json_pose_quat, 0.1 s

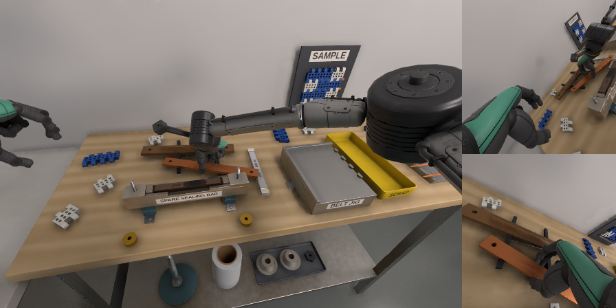R 624 -46 871, 3 8 -100, 94 -35 0, 26, tips 15 26 124, 23 67 125, 6 67 125, -10 40 62, -21 40 56. L 533 271 1048, 30 -18 -94, -81 47 -35, 50, tips 15 -14 124, 24 -79 125, 6 -80 126, -10 -40 66, -21 -39 59. Base. Head -12 31. Camera 147 -18 1299, 76 -17 -63, -20 -98 3
{"right": {"position": [0.624, -0.046, 0.871], "rotation": [0.026, -0.821, -0.569, -0.034], "gripper": 0.026, "thumb": [0.015, 0.026, 0.124], "index": [0.023, 0.067, 0.125], "middle": [0.006, 0.067, 0.125], "ring": [-0.010, 0.040, 0.062], "little": [-0.021, 0.040, 0.056]}, "left": {"position": [0.533, 0.271, 1.048], "rotation": [0.089, -0.491, 0.853, -0.154], "gripper": 0.050, "thumb": [0.015, -0.014, 0.124], "index": [0.024, -0.079, 0.125], "middle": [0.006, -0.080, 0.126], "ring": [-0.010, -0.040, 0.066], "little": [-0.021, -0.039, 0.059]}, "base": [0.000, 0.000, 0.000], "head": [-0.202, 0.549]}

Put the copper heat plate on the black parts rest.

{"right": {"position": [0.624, -0.046, 0.885], "rotation": [0.026, -0.822, -0.568, -0.035], "gripper": 0.011, "thumb": [0.019, 0.063, 0.109], "index": [0.021, 0.048, 0.119], "middle": [0.005, 0.046, 0.116], "ring": [-0.010, 0.041, 0.059], "little": [-0.021, 0.040, 0.054]}, "left": {"middle": [0.006, -0.080, 0.125], "ring": [-0.010, -0.040, 0.065]}}
